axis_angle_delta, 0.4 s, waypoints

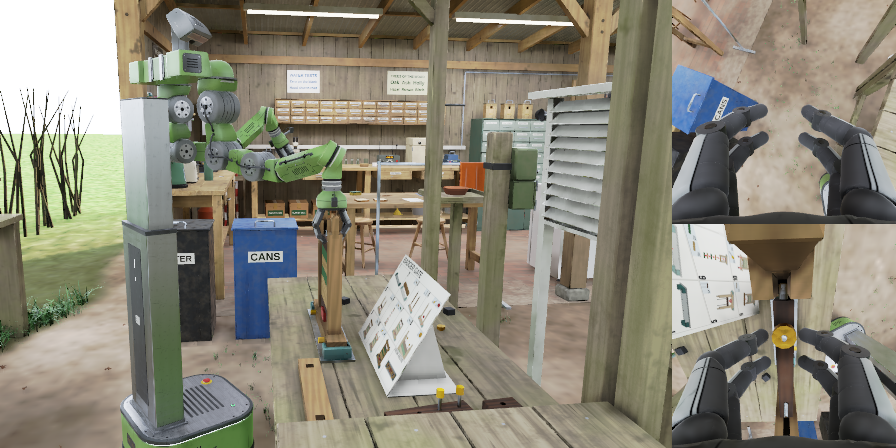R 218 -677 1028, 0 0 -100, -87 50 0, 33, tips 18 -25 146, 18 24 146, -18 24 147, -18 -24 147. L 670 265 1208, 56 12 -82, -14 -96 -23, 37, tips 18 27 147, 18 -26 146, -18 -26 146, -18 26 146. Base. Camera -765 -1966 1364, 60 78 -18, 79 -61 1

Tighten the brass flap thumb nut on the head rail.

right position: 0.0 0.0 -0.1; rotation: -0.04 0.00 1.00 0.5; gripper: 3.3; thumb: 0.0 0.0 0.0; index: 0.0 0.0 0.0; middle: 0.0 0.0 0.0; ring: 0.0 0.0 0.0
left position: 0.0 0.1 0.0; gripper: 3.7; thumb: 0.0 -0.1 0.0; index: 0.0 0.1 0.0; middle: 0.0 0.1 0.0; ring: 0.0 0.0 0.0
